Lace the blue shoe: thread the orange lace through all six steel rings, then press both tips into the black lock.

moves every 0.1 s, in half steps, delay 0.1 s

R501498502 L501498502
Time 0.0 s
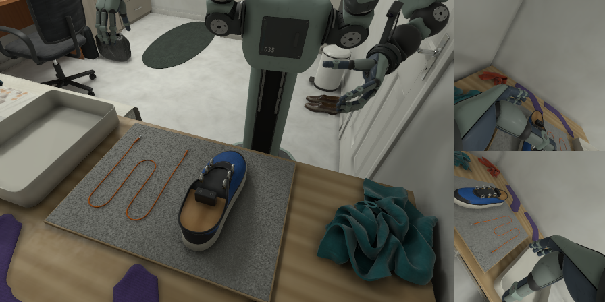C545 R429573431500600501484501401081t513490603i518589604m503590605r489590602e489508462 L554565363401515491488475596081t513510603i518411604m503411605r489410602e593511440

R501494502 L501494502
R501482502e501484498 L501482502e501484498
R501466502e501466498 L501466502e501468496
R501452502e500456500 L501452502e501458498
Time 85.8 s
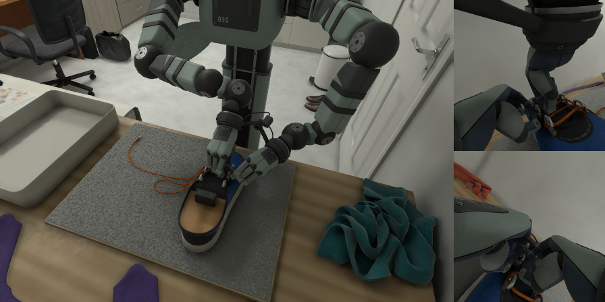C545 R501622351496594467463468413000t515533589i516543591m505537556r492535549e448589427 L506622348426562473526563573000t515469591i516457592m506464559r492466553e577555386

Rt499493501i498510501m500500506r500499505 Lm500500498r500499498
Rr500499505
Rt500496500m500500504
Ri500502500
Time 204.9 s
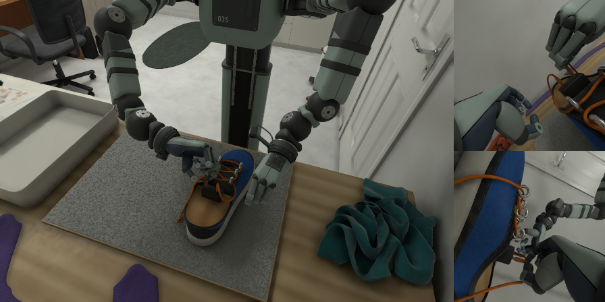C545 R494611337537539416592471527000t513533590i516544592m506537558r492534552e429564425 L515618329464583458532553578007t515475591i515447592m506464562r492466555e567531388

Rt504512493i502487491r500501499
hold
Rt505513492i503486490m500500499
hold
Rt505514491i503485489
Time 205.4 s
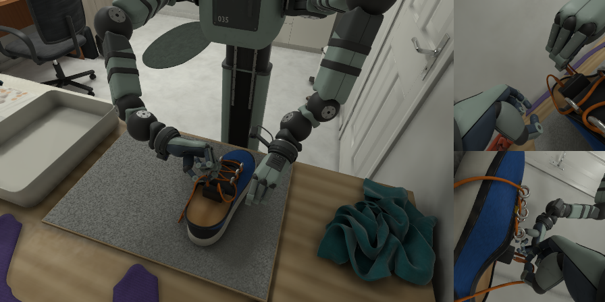C545 R494612337537540416592471527000t512534589i516544591m506537557r492535551e429564425 L515618329464583458532553578007t515475591i515447592m506464562r492466555e567531388

hold
Ri504484489r500500499
Rt506515490i504483488
hold
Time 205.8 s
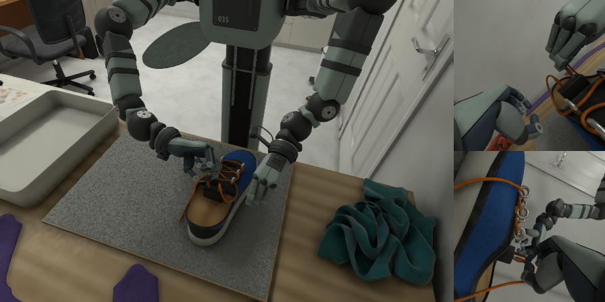C545 R495612337537540416592471527000t512534589i516544591m506537556r492535550e429564425 L515618329464583458532553578007t515475591i515447592m506464562r492466555e567531388

Rt506516490i504482487m500500499
hold
Rt506517488i505481485
hold
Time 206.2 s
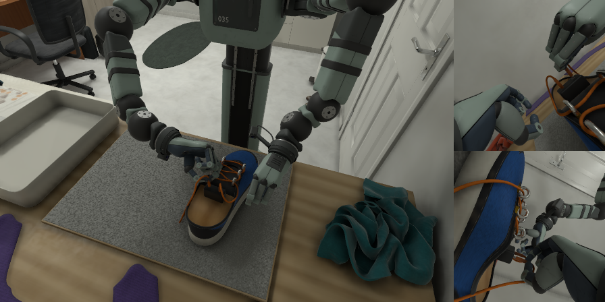C545 R495612337537540416592471527000t512535589i516544592m506537556r492535550e429564424 L515618329464583458532553578007t515475591i515447592m506464562r492466555e567531388

Rt506518487i505480484m500500499r500500499
hold
Rt506519486i505479483
hold
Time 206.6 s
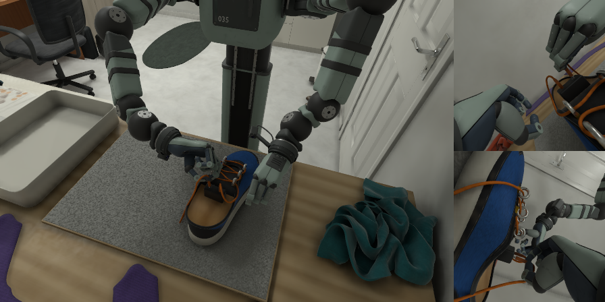C545 R495612338537540416592471527000t511536589i516544592m506537555r492535549e429564424 L515618329464583458532553578007t515475591i515447592m506464562r492466555e567531388

Rt507519485i506479482
Rt507519485i506478481r500501499
Rm500501499
Rt507519484i506477480
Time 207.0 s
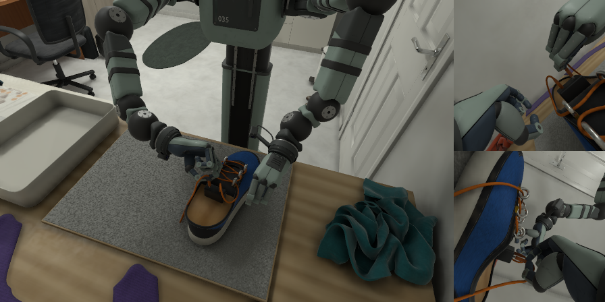C545 R495611338537539416592471527000t512537589i516544591m506537555r492535549e429564424 L515618329464583458532553578007t515475591i515447592m506464562r492466555e567531388

Rt507520484
Rt507520483i506477479
hold
R489512501501502502500t508519483i506478479
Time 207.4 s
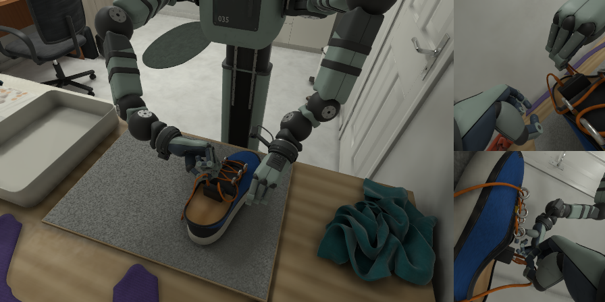C545 R495611338537539416592471527000t511541587i517540590m506538554r492536548e429564424 L515618329464583458532553578007t515475591i515447592m506464562r492466555e566531388

Rt509520483m500500499
Rt509520482i506478477r500500499
Rt510521481
Ri507477475
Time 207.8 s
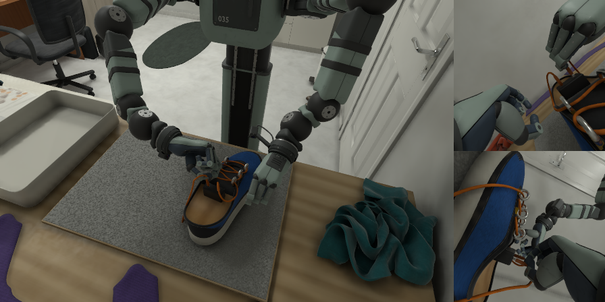C545 R495611338537540416592471527000t510542588i517540591m506538553r492536548e429564424 L515618329464583458532553578007t515475591i515447592m506464562r492466555e566531388

Rt510519483i505480478
hold
hold
hold
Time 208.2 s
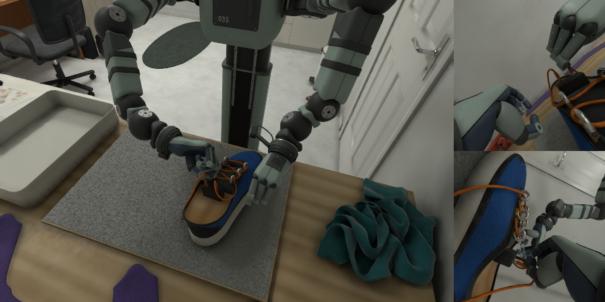C545 R495612338537540416592471527000t509545587i517537589m506538553r492536547e429564425 L515618329464583458532553578007t515475591i515447592m506464562r492466555e566531388

Ri506480478
Rt511517483
hold
hold
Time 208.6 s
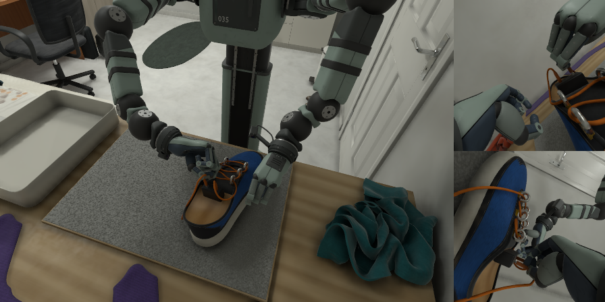C545 R495612338537540416592471527000t509546587i517537590m506538553r492536547e429564425 L515618329464583458532553578007t515475591i515447592m506464562r492466555e566531388

hold
hold
hold
hold
